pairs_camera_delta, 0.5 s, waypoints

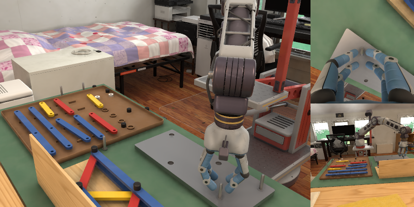R 151 176 712, -1 91 42, -97 -11 23, 17, tips 18 -17 146, 18 16 147, -18 16 146, -18 -16 147. Base. Camera 508, 1 -91 -42

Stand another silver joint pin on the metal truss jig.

position x=-5 y=-30 z=-9 grip=+1 thumb thumb_x=+0 thumb_y=+0 thumb_z=+0 index index_x=+0 index_y=+0 index_z=+0 middle middle_x=+0 middle_y=+0 middle_z=+0 ring ring_x=+0 ring_y=+1 ring_z=+0 | base forward=+0 left=+0 turn_left=+0.0
